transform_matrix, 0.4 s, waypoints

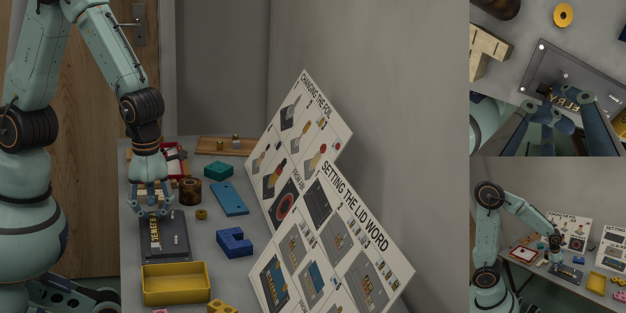R 251 -249 43, 6 -3 -100, -6 -100 3, 25, tips 0 29 102, 15 8 147, -14 7 146. Base. Camera 183 -1805 901, 15 90 -42, 99 -16 1
matrix: 0.996 -0.065 0.056 0.251 -0.063 -0.997 -0.033 -0.249 0.058 0.029 -0.998 0.043; gripper: 0.025; thumb: 0.000 0.029 0.102; index: 0.015 0.008 0.147; middle: -0.014 0.007 0.146
base: 0.000 0.000 0.000

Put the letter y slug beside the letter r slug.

matrix: 0.996 -0.065 0.059 0.252 -0.063 -0.997 -0.033 -0.249 0.061 0.029 -0.998 0.043; gripper: 0.038; thumb: 0.000 0.028 0.101; index: 0.024 0.012 0.145; middle: -0.022 0.012 0.144
